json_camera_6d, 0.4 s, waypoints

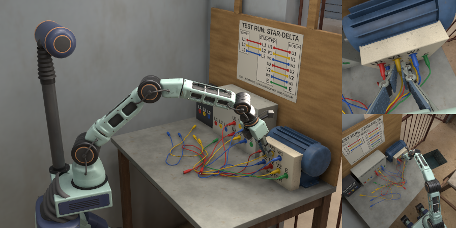R 398 157 1723, 46 70 55, 46 34 -82, 12. Base. Camera 949, -1 -92 -38
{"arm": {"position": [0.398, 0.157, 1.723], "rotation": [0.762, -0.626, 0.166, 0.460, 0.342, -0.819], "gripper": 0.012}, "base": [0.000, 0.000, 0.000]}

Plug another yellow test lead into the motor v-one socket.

{"arm": {"position": [0.399, 0.157, 1.724], "rotation": [0.750, -0.643, 0.153, 0.459, 0.341, -0.820], "gripper": 0.000}, "base": [0.000, 0.001, 0.000]}
